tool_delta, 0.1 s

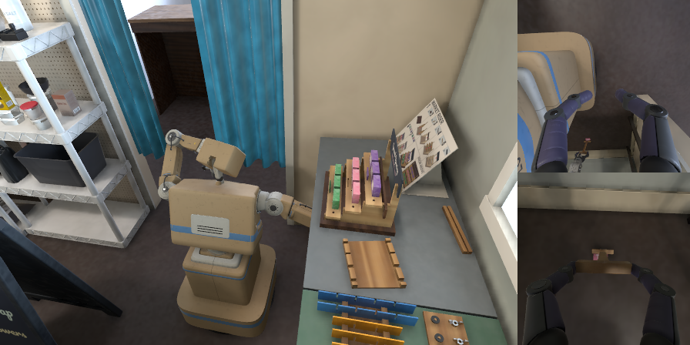R 471 1621 936, 61 78 -14, -23 0 -97, 73, tips 0 -46 146, 0 44 146. L -322 1210 1369, 0 100 0, 23 0 97, 34, tips 0 26 146, 0 -25 147. Base. Camera 1813, -5 64 77, 100 8 0

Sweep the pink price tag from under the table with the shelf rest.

R497500497500500500485t500525496i500464492 L500500500
